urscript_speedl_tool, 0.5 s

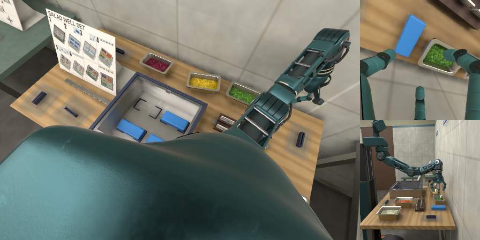R 439 551 367, -18 98 11, -84 -21 51, 90, tips 0 -54 153, 46 26 153, -46 27 152. Base. Camera 728, 0 91 41, 100 0 0

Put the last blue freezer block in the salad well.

speedl(in_tool([0.001, -0.016, 0.084, 0.00, 0.00, 0.00]), a=5)
rq_move(99)
set_thumb([0.000, 0.000, 0.000])
set_index([0.000, 0.000, 0.000])
set_middle([0.000, 0.000, 0.000])
set_base([0.000, 0.000, 0.000])
